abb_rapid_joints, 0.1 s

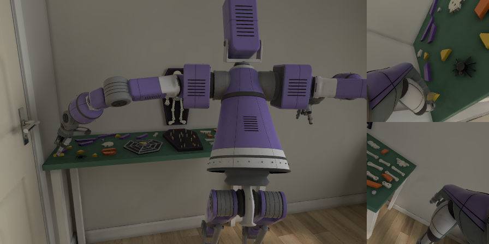R joints 115 113 -90 129 84 -50 8, 360 -405 161, 0 0 -100, 98 17 0, 72, tips 15 -12 123, 15 106 124, 6 44 74, -10 40 66. L joints 119 119 -121 65 99 -20 -41, 107 823 41, -26 43 -86, -92 -40 7, 6, tips 15 -32 124, 16 -63 126, 7 -44 66, -10 -41 58. Torso joints 406. Base. Camera -942 205 469, 97 3 -25, 4 -100 1
T_ROB_R: MoveAbsJ [115.0,113.0,-90.4,129.3,83.9,-49.9,8.2], vmax, fine, tool0;
T_ROB_R: g_MoveTo 71.8;
T_ROB_R: Set_thumb [15.1,-12.3,123.0];
T_ROB_R: Set_index [15.3,105.6,123.7];
T_ROB_R: Set_middle [6.0,43.5,74.2];
T_ROB_R: Set_ring [-10.0,40.0,65.8];
T_ROB_L: MoveAbsJ [118.8,119.3,-120.9,65.5,98.6,-19.8,-41.0], vmax, fine, tool0;
T_ROB_L: g_MoveTo 6.5;
T_ROB_L: Set_thumb [15.4,-31.6,124.3];
T_ROB_L: Set_index [15.6,-62.7,125.7];
T_ROB_L: Set_middle [6.8,-43.6,65.7];
T_ROB_L: Set_ring [-9.9,-41.3,58.4];
Set_torso [406.1];
Set_base [0.0,0.0,0.0];

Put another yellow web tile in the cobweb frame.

T_ROB_R: MoveAbsJ [115.0,113.0,-90.4,129.2,83.9,-49.8,8.1], vmax, fine, tool0;
T_ROB_R: g_MoveTo 71.7;
T_ROB_R: Set_thumb [14.9,-12.0,123.1];
T_ROB_R: Set_index [15.4,105.7,124.1];
T_ROB_R: Set_middle [5.9,43.3,74.7];
T_ROB_R: Set_ring [-10.0,40.1,65.7];
T_ROB_L: MoveAbsJ [117.5,119.8,-119.7,66.9,98.0,-19.8,-40.2], vmax, fine, tool0;
T_ROB_L: g_MoveTo 0.0;
T_ROB_L: Set_thumb [16.0,-37.2,123.0];
T_ROB_L: Set_index [16.3,-57.1,124.3];
T_ROB_L: Set_middle [6.8,-44.5,65.1];
T_ROB_L: Set_ring [-9.9,-41.1,58.4];
Set_base [0.1,0.1,0.0];
